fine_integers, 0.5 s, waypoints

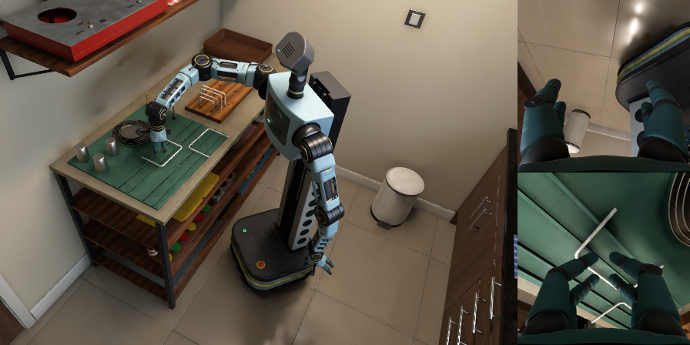R 555 -231 920, 2 -7 -100, -11 -99 7, 14, tips 19 -15 131, 19 15 131, -19 15 132, -19 -15 131. L -63 328 450, -31 -5 -95, 70 -68 -19, 112, tips 19 66 131, 19 -66 131, -19 -66 131, -19 66 131. Base. Camera 754 1070 2128, -34 -61 -72, -91 39 10
55502,-23131,91986,30679,-1742,345,1359,1853,-1473,13088,1857,1506,13148,-1857,1506,13153,-1857,-1456,13134,-6348,32804,44994,-27722,-12148,4790,11170,1859,6609,13105,1857,-6613,13102,-1857,-6613,13102,-1857,6611,13102,0,0,0

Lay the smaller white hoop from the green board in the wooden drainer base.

50953,-22779,93888,29045,8101,573,1365,1853,-1442,13092,1857,1451,13154,-1857,1452,13160,-1857,-1467,13129,-6361,32803,44994,-27718,-12146,4803,11170,1859,6612,13103,1857,-6616,13100,-1857,-6616,13100,-1857,6616,13100,-4,-5,2
